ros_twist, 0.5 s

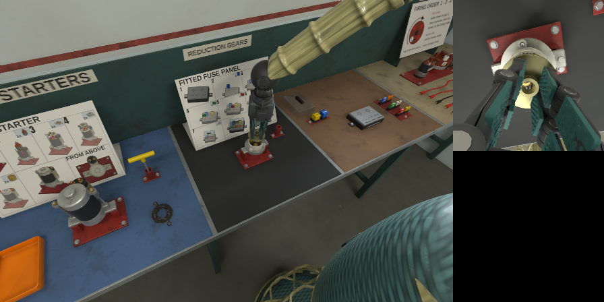R 652 -7 147, 0 0 -100, -50 -87 0, 18. Camera 174 343 730, 58 -27 -77, -43 -90 -1

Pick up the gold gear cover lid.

twist: {linear: {x: 0.001, y: 0.000, z: -0.028}, angular: {x: 0.00, y: 0.00, z: 0.00}}
gripper: {position: 0.000}
